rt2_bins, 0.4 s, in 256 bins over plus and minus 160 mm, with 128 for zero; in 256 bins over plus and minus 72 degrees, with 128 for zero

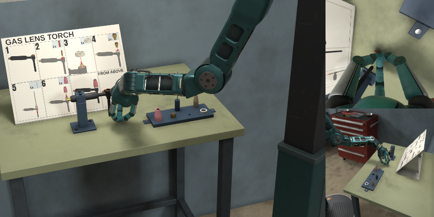R 581 82 882, 37 -7 -93, -76 55 -35, 0, tips 0 -8 153, 6 4 153, -8 4 153. Base. Camera -682 1144 1771, 62 -63 -46, -72 -70 -2

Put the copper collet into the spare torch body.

0 124 128 128 127 128 121 254 128 128 128 128 128 128 128 128 128 128 128 128
